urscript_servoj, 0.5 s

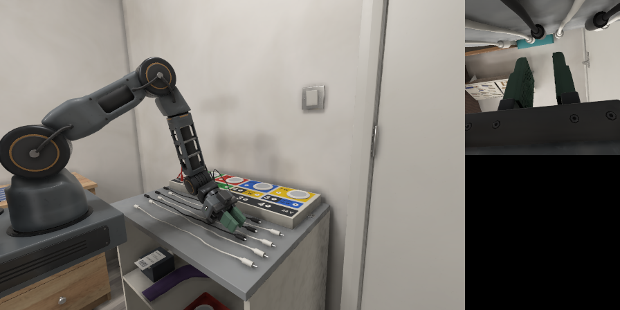R joints 15 51 116 -98 57 -14, 424 -260 830, 1 -86 -50, 100 1 1, 26. Torso joints 512. Base. Camera -15 -639 1140, 74 65 -18, 66 -75 -3
servoj([0.2637, 0.8918, 2.0266, -1.7088, 0.9972, -0.2486])
rq_move(185)
set_torso([0.512])
set_base([0.000, 0.000, 0.0000])

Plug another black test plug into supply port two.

servoj([0.2634, 0.9565, 1.9827, -1.7217, 1.0003, -0.2241])
rq_move(196)
set_base([0.000, 0.000, 0.0002])
